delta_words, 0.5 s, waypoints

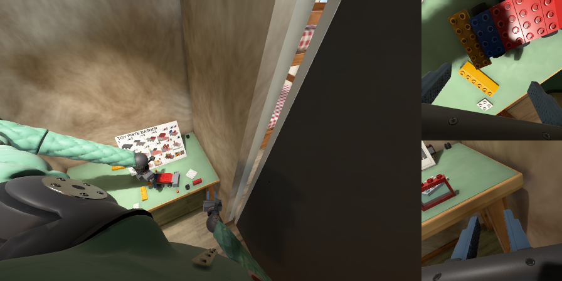R 6 920 410, -8 33 94, 100 5 6, 35. L -387 807 440, -6 100 -1, 82 5 -57, 110. Base. Head 25 45. Camera 913, 0 71 70, 100 0 0

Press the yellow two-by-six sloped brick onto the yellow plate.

R right 0 L left 53 down 50 near 37 tipnear 1 cw 29 tipright 4 B500500500 E499500
